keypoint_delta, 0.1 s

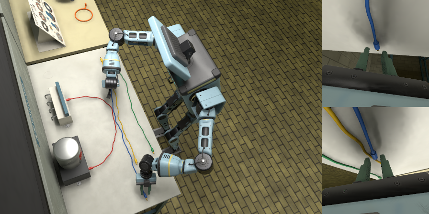R -132 1691 1098, -9 84 53, -99 0 -15, 24. L 128 1682 367, 5 81 -58, 100 1 9, 30. Base. Camera 1725, 11 87 48, 99 -13 0

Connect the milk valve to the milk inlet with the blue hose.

R497509500501500500501500500 L500509497 B500500500
